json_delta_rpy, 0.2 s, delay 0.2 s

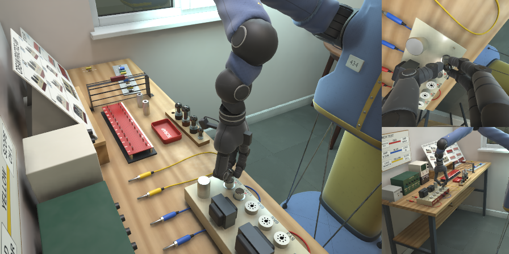R 727 83 103, -5 -1 -100, -86 -51 5, 7, tips 0 -14 175, 15 15 177, -15 14 177. Base. Camera 1053 538 632, -35 -75 -57, -90 43 -1

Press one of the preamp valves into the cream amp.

{"arm": {"position": {"x": 0.0, "y": 0.1, "z": -4.0}, "grip": 0.00, "thumb": {"thumb_x": 0.0, "thumb_y": 7.9, "thumb_z": -5.0}, "index": {"index_x": 0.0, "index_y": -7.0, "index_z": -4.0}, "middle": {"middle_x": 0.0, "middle_y": -7.0, "middle_z": -4.0}}}
